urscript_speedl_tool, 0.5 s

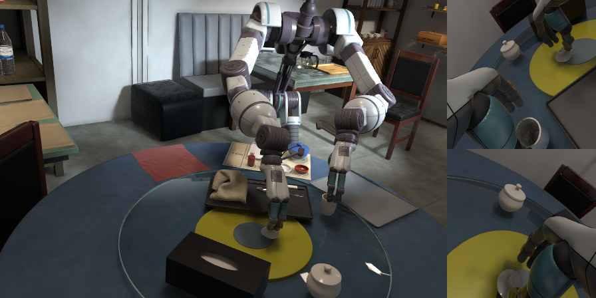R 223 703 998, 0 100 0, 2 0 -100, 47, tips 21 25 153, 30 91 154, 5 91 155. L 439 670 1150, 0 100 0, 19 0 98, 80, tips 22 -8 153, 30 -108 155, 6 -109 155. Base. Camera 794, 4 43 90, 100 -9 0

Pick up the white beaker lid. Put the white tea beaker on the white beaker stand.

speedl(in_tool([-0.002, 0.000, 0.039, 0.00, 0.00, 0.00]), a=5) # right
rq_move(166) # right
set_thumb([0.000, 0.000, 0.001]) # right
set_index([0.000, 0.000, 0.002]) # right
set_middle([0.000, -0.001, 0.000]) # right
speedl(in_tool([-0.004, -0.002, 0.047, 0.00, 0.00, 0.00]), a=5) # left
rq_move(89) # left
set_thumb([0.000, -0.002, 0.000]) # left
set_index([0.000, 0.005, -0.002]) # left
set_middle([0.000, 0.005, 0.000]) # left
set_base([0.000, 0.000, 0.000])
